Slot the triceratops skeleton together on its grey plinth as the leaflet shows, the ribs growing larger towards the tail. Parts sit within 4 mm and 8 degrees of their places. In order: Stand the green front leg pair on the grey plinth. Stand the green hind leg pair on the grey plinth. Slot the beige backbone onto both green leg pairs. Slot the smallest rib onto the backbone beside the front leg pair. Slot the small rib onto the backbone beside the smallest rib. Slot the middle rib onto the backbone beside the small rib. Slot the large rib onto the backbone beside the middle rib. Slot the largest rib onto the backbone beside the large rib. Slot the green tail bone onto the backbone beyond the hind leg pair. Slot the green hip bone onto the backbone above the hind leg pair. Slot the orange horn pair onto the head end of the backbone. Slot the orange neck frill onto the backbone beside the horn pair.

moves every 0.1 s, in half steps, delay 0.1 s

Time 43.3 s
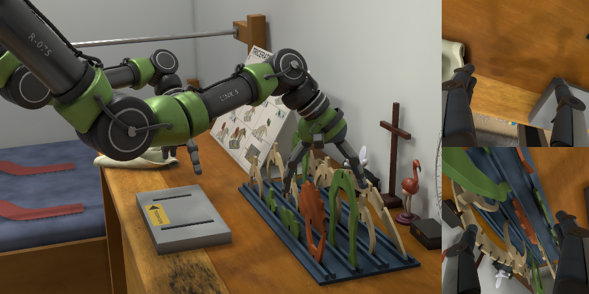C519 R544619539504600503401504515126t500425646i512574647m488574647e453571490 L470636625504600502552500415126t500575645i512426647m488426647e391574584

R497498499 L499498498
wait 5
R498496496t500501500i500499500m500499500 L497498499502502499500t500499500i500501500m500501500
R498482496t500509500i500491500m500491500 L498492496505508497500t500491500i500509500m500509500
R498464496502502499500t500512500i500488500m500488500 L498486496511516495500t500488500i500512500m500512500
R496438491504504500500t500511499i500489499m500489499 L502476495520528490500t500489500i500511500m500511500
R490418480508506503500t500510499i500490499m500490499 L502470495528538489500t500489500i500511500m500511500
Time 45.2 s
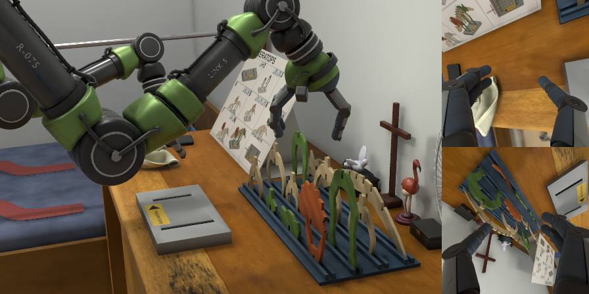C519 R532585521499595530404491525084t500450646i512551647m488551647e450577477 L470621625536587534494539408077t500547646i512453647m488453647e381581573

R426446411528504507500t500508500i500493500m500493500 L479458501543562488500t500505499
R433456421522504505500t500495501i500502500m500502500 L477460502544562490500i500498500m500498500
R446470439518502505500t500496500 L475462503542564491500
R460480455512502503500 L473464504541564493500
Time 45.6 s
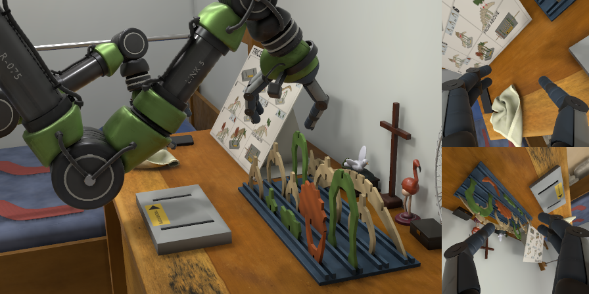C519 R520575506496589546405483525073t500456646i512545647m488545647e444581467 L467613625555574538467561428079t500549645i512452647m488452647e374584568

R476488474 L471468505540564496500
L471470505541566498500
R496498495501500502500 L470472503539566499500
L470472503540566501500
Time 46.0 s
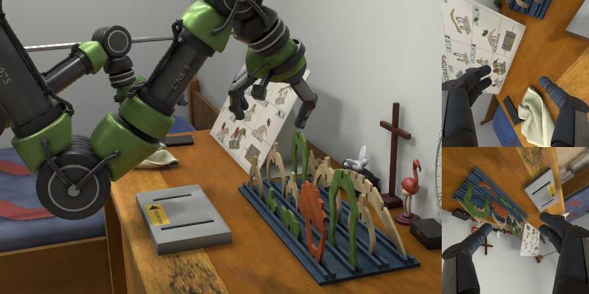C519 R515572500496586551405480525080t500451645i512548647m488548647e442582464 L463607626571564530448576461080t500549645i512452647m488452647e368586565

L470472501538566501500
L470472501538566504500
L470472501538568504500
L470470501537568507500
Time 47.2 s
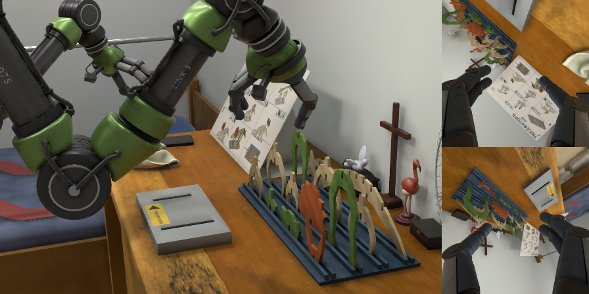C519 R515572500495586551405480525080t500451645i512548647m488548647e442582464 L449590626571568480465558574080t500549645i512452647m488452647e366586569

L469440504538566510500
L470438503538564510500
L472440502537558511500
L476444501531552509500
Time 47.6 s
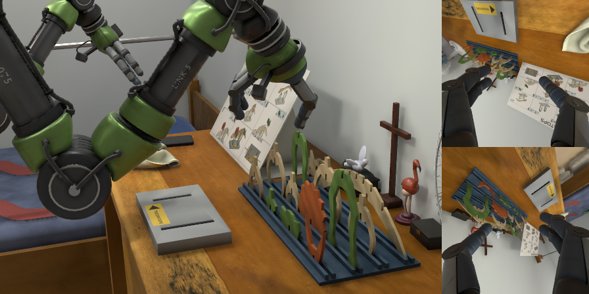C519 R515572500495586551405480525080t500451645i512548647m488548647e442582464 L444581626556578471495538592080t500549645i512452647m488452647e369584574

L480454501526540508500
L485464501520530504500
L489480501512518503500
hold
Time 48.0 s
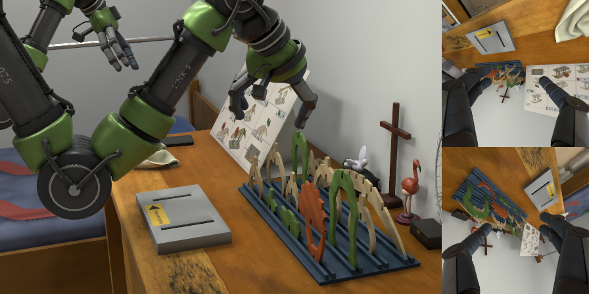C519 R515572500495586551405480525080t500451645i512548647m488548647e442582464 L440573627545585472518522596080t500549645i512452647m488452647e372582578

L497496499
hold
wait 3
R496498497 L496498497
hold
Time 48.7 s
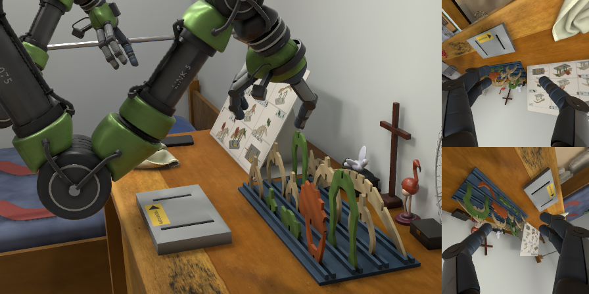C519 R515572500495586551405480525080t500451645i512548647m488548647e442582464 L439572627543586472522520596080t500549645i512452647m488452647e373582579

hold
L496498497
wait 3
B501504496
B505514486
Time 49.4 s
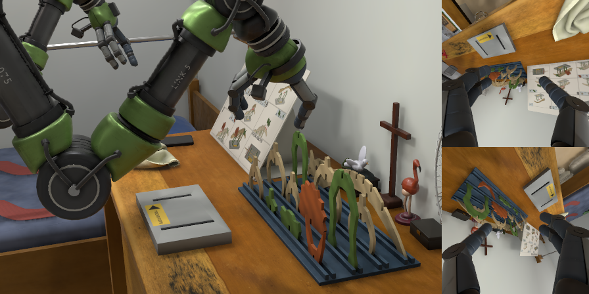C519 R515572500495586551405480526080t500451645i512548647m488548647e441582464 L440572626543586472522520595080t500549645i512452647m488452647e373582579

B510528472
B514540459
B517549450
B519553447
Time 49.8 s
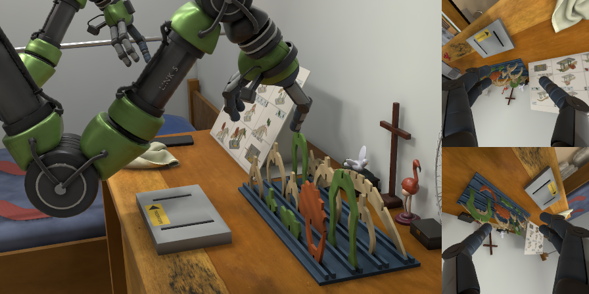C519 R513572498500586552408479534080t500451645i512548647m488548647e437582469 L449571631540586469531520593080t500549645i512452647m488452647e377582589

B519552449
B517545455
B513534465
B507519478
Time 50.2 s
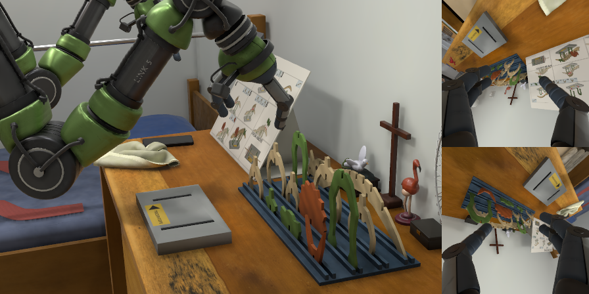C519 R508572501508586550414480547080t500451645i512548647m488548647e429582481 L464572642535586462544520588080t500549645i512452647m488452647e387582608

hold
hold
hold
hold
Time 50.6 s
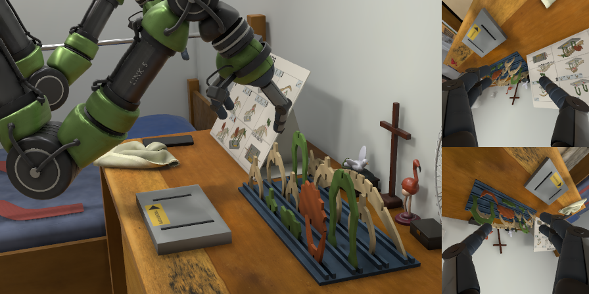C519 R507572498509586551415480549080t500451645i512548647m488548647e427582483 L467571640534586462546520587080t500549645i512452647m488452647e391582612

hold
R501498511
hold
hold
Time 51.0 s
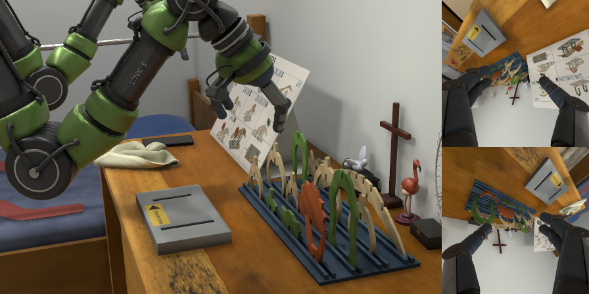C519 R507572499509586551415480549080t500451645i512548647m488548647e427582483 L467572641534586462546520586080t500549645i512452647m488452647e391582612

hold
L496496495500500500500
L496498497
hold
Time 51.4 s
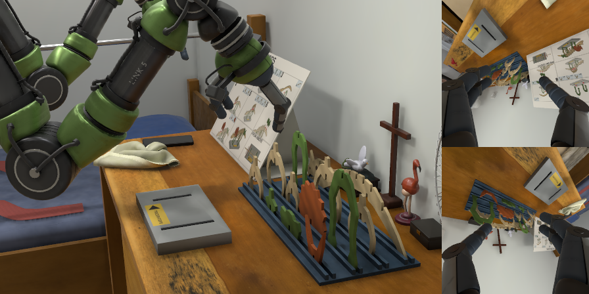C519 R507572499509586551415480549080t500451645i512548647m488548647e427582483 L467571640534586462546520586080t500549645i512452647m488452647e390582612

hold
R498506501e503506501 L498506501e503506501
R497518499e502518499 L497518499e503518501
R496528497e502528499 L497526499e503528501
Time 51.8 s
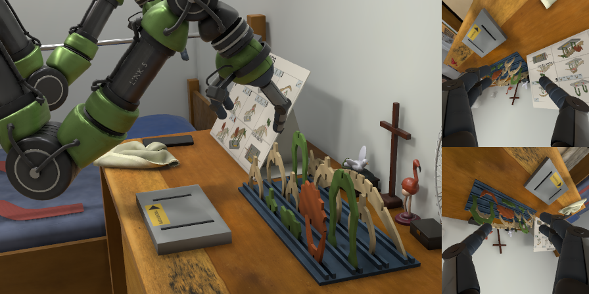C519 R507573499509586551415480549080t500451645i512548647m488548647e427582483 L467572641534586462546520586080t500549645i512452647m488452647e391582612

R497526499e503528501 L497526499e503528501
R497514499
hold
hold
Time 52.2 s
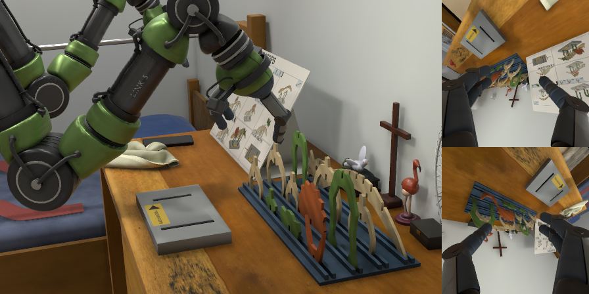C519 R507577499509586551415480549080t500451645i512548647m488548647e427587483 L467576641534586462546520586080t500549645i512452647m488452647e391587612

hold
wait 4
L497498499
L503500496500502500500t500494500i500506500m500506500
L516504488503506501500t500487500i500512500m500512500
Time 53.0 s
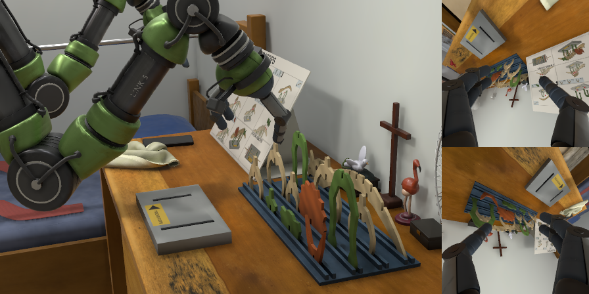C519 R507577499509586551415480549080t500451645i512548647m488548647e427587483 L467576641534586462546520586080t500549645i512452647m488452647e391587612

L536510478506512499500t500487500i500512500m500512500
L562518463509520500500t500488500i500512500m500512500
L584526448511528499500t500488500i500512500m500512500
L604534434513534500500t500488500i500512500m500512500
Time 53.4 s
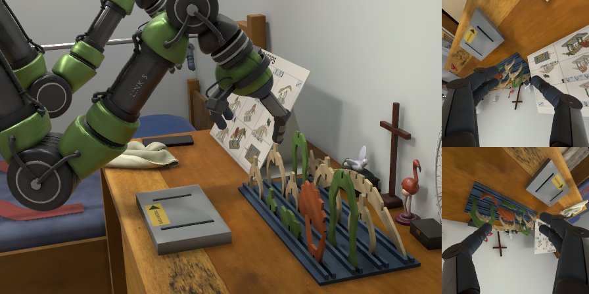C519 R507577499509586551415480549080t500451645i512548647m488548647e427587483 L474578637531587462553517583051t500534645i512466647m488466647e393586611

L613538426514538498500t500488500i500512500m500512500
L618542423514538498500t500498500i500502500m500502500
L620542422513540496500t500491497i500508498m500508498
L622542421513538494500t500496500i500505500m500505500
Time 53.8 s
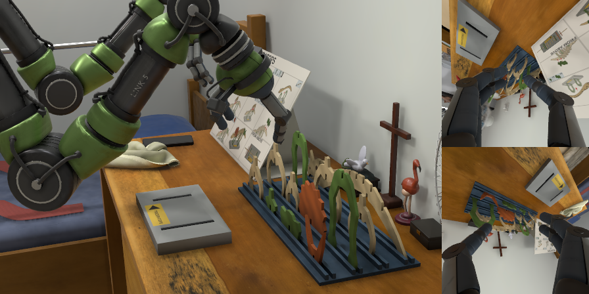C519 R507577499509586551415480549080t500451645i512548647m488548647e427587483 L494585625523590463570511571030t500524645i512476647m488476647e401583608

L622544421511538495500t500492498i500507498m500507498
L622544421511538495500t500503502i500499501m500499501
L623542423511538495500t500497499i500503499m500503499
L621540424513538496500t500502501i500499501m500499501
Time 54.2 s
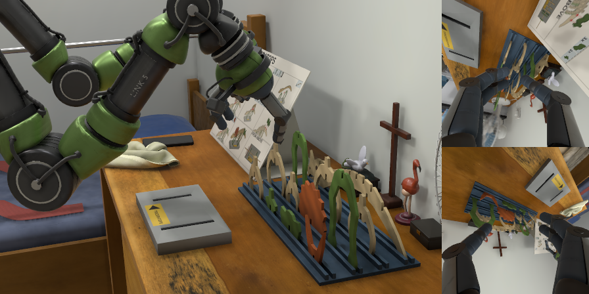C519 R507577499509586551415480549080t500451645i512548647m488548647e427587483 L517594610515593465586505551020t500519645i512482646m488482646e416576604

L614538427513536496500t500496499i500503499m500503499
L596536436514534498500t500490497i500508498m500508498
L575536448513528498500t500502501i500499501m500499501
L550534465511520499500t500505502
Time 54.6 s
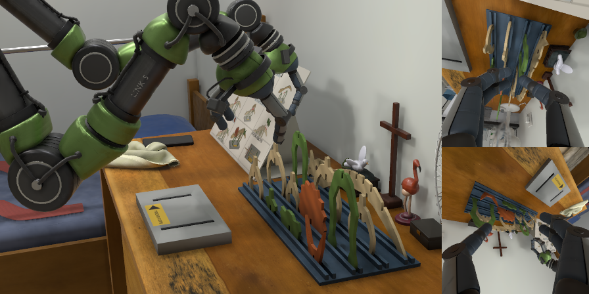C519 R507577499509586551415480549080t500451645i512548647m488548647e427587483 L533600600509595470594502534009t500512643i512486645m488486645e426568601

L529532477508512498500
L513520489i500498500m500498500
L503510496
hold
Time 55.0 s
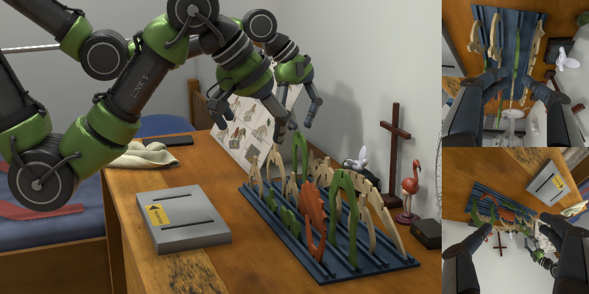C519 R507577499509586551415480549080t500451645i512548647m488548647e427587483 L539605596507596473596500527020t500519646i512482647m488482647e432562598

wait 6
L496498502
hold
L497496504
hold
L496496502
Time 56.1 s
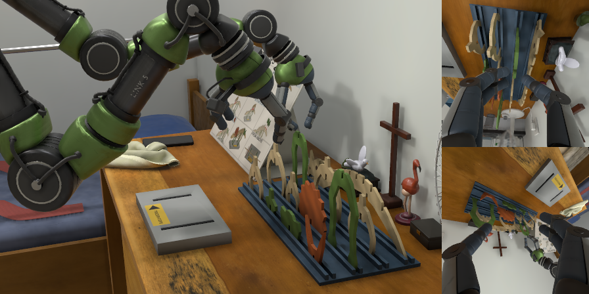C519 R507577499509586551415480549080t500451645i512548647m488548647e427587483 L539605596508596473596500528020t500519646i512482646m488482646e432562598

hold
hold
L496512500500502500500
L496524502t500496500i500503500m500503500
L496536502t500497499i500501500m500501500
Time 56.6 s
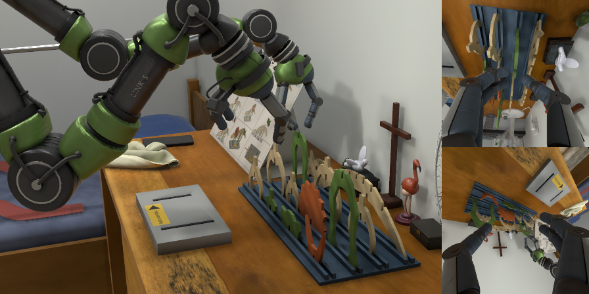C519 R507577499509586551415480549080t500451645i512548647m488548647e427587483 L539605596508596473596500527020t500519646i512482646m488482646e432562598

L496540502t500493498i500505499m500505499
L498540501t500499500i500501500m500501500
L496536500t500495499i500503499m500503499
L496522500t500502501i500501501m500501501
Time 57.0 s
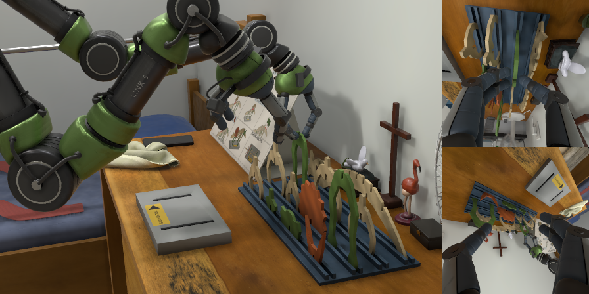C519 R507577499509586551415480549080t500451645i512548647m488548647e427587483 L539612596507596473596500527012t500514644i512485646m488485646e431563599

L496510500t500497499i500502499m500502499
Lt500503501i500500501m500500501
Lt500498501i500503501m500503501
Lt500497501i500503501m500503501
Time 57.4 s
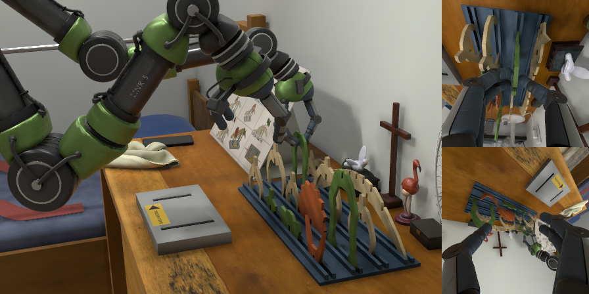C519 R507577499509586551415480549080t500451645i512548647m488548647e427587483 L539615596507596473596500527011t500514645i512486646m488486646e431563598

Lt500496500i500505500m500505500
Lt500495500i500506500m500506500
Lt500497500i500506500m500506500
Lt500497499i500502499m500502499
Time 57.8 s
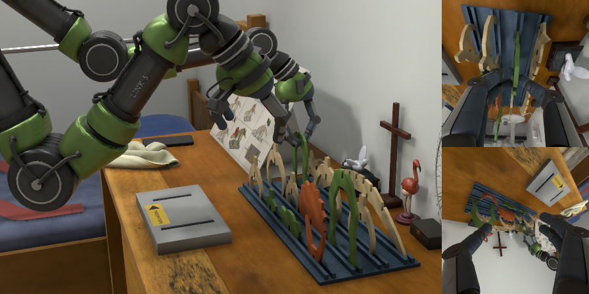C519 R507577499509586551415480549080t500451645i512548647m488548647e427587483 L539615596507596473596500527004t500511646i512490647m488490647e431563598

Lt500492496i500505497m500505497
Lt500487493i500508495m500508495
Li500510495m500510495
Lt500488494i500511495
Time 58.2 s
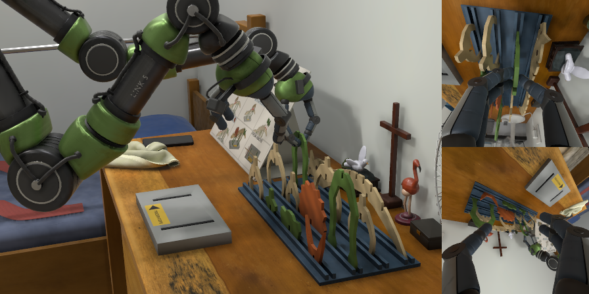C519 R507577499509586551415480549080t500451645i512548647m488548647e427587483 L539615596507596473596500527001t500509645i512491647m488491647e431563598

Lm500511496
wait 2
L498482501
L496464502
L496438506502496499500
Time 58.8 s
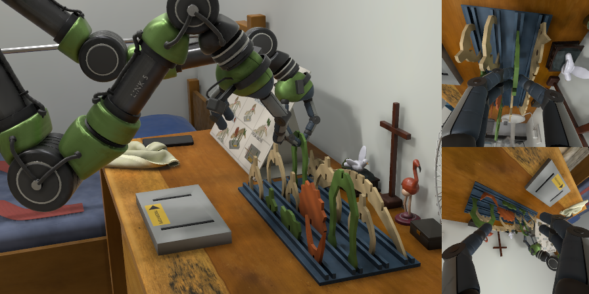C519 R507577499509586551415480549080t500451645i512548647m488548647e427587483 L539615596507596473596500527001t500509645i512491646m488491647e431563598

L488418512502492499500
L474398528505480497500
L455388544505468496500
L426394558505456496500
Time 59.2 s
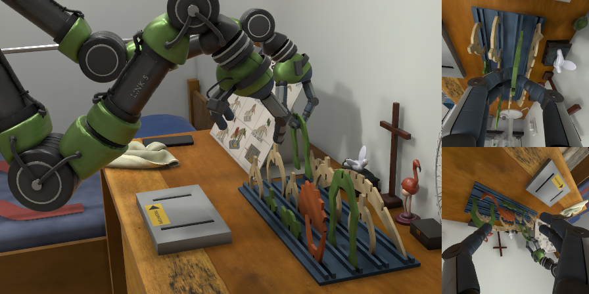C519 R507577499509586551415480549080t500451645i512548647m488548647e427587483 L538603598509596475595499531001t500509645i512491646m488491647e430564599

L402408567504446498500
L380432569503440501500
L365454565499438503500
L356476556497440504500
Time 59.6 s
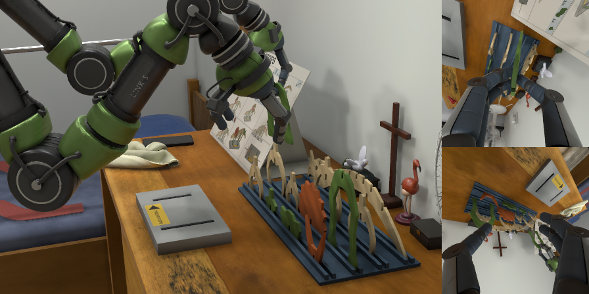C519 R507577499509586551415480549080t500451645i512548647m488548647e427587483 L524587609518597481582496557001t500509645i512491646m488491647e422572599

L353490549495442507500
L360500541495448507500
L373506532494456510500
L400508522495466509500
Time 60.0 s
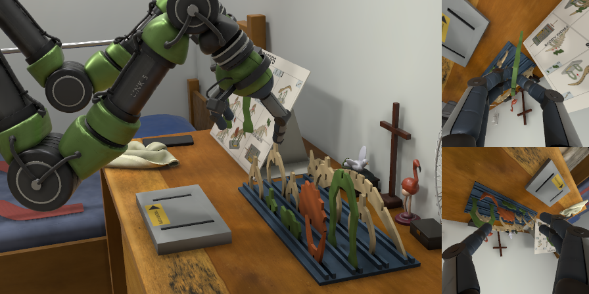C519 R507577499509586551415480549080t500451645i512548647m488548647e427587483 L500583617522597486559499581001t500509645i512491646m488491647e409581600

L425508514495476507500
L454506507497486504500
hold
hold
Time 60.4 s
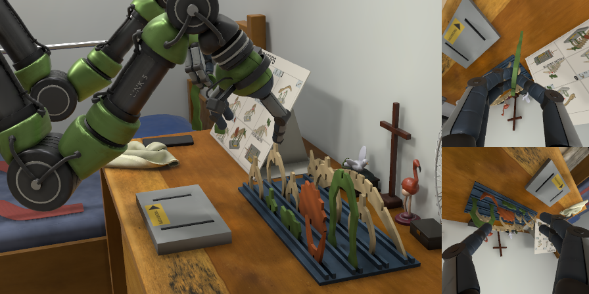C519 R507577499509586551415480549080t500451645i512548647m488548647e427587483 L486585620521597486545503589001t500509645i512491646m488491647e401585599

hold
L498498501501500502500
hold
hold
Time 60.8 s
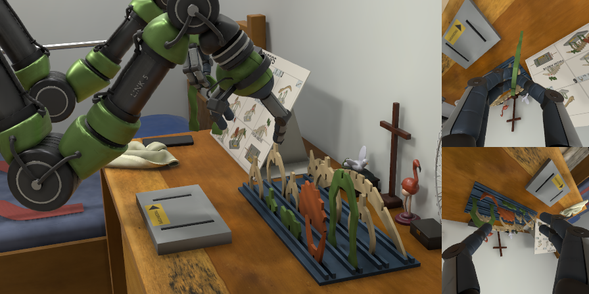C519 R507577499509586551415480549080t500451645i512548647m488548647e427587483 L485585620520597487544503590001t500509645i512491646m488491647e401585599

B501497500
Lt500489496m500512495 B502486500
B504472500
L502498490500500500500 B505459500
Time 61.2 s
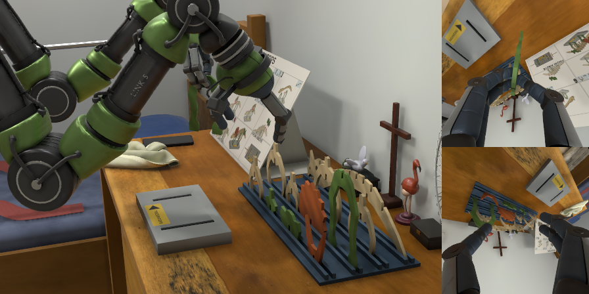C519 R508576498509586550415480549080t500451645i512548647m488548647e428587481 L486585620520597486544504590001t500509645i512491646m488491647e402585597

B506451500
B507447500
B507449500
B506457500
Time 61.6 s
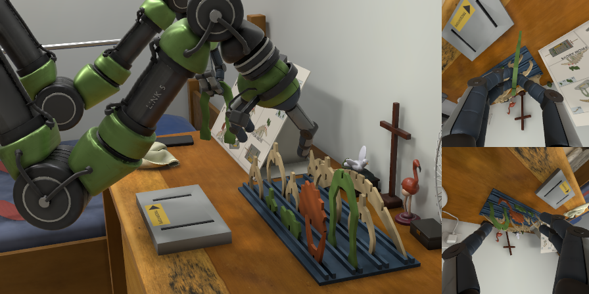C519 R518577475509586551415479549080t500451645i512548647m488548647e438587458 L496585596520597487544503590001t500509645i512491646m488491647e412585574

B505468500
B503482500
hold
hold
